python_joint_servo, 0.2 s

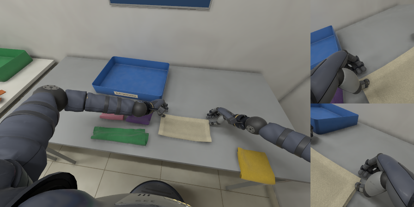R joints 52 61 -86 95 67 -14 33, 535 -229 30, 2 42 -91, 97 23 13, 21, tips 15 29 124, 21 65 125, 4 65 125, -12 65 122, -28 67 109. L joints 67 35 -106 98 11 -33 105, 538 29 29, 4 -42 -91, -98 18 -12, 21, tips 15 -29 124, 21 -64 125, 4 -65 125, -13 -65 122, -28 -67 109. Torso joints 790. Base. Head 10 52. Camera 124 13 645, 61 11 -79, 17 -98 0
right.servo_j([0.911, 1.069, -1.500, 1.664, 1.174, -0.238, 0.570])
right.gripper.move(0.021)
right.move_thumb(0.015, 0.029, 0.124)
right.move_index(0.021, 0.065, 0.125)
right.move_middle(0.004, 0.065, 0.125)
right.move_ring(-0.012, 0.065, 0.122)
right.move_little(-0.028, 0.067, 0.109)
left.servo_j([1.164, 0.617, -1.847, 1.715, 0.200, -0.585, 1.836])
left.gripper.move(0.021)
left.move_thumb(0.015, -0.029, 0.124)
left.move_index(0.021, -0.064, 0.125)
left.move_middle(0.004, -0.065, 0.125)
left.move_ring(-0.013, -0.065, 0.122)
left.move_little(-0.028, -0.067, 0.109)
torso.move(0.790)
base.move(0.000, 0.000, 0.000)
head.move(0.175, 0.909)

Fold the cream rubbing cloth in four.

right.servo_j([0.932, 1.058, -1.527, 1.645, 1.161, -0.209, 0.582])
right.gripper.move(0.022)
left.servo_j([1.151, 0.614, -1.832, 1.693, 0.170, -0.570, 1.840])
left.move_index(0.021, -0.065, 0.125)
left.move_middle(0.004, -0.064, 0.125)
left.move_little(-0.028, -0.068, 0.109)
head.move(0.177, 0.909)
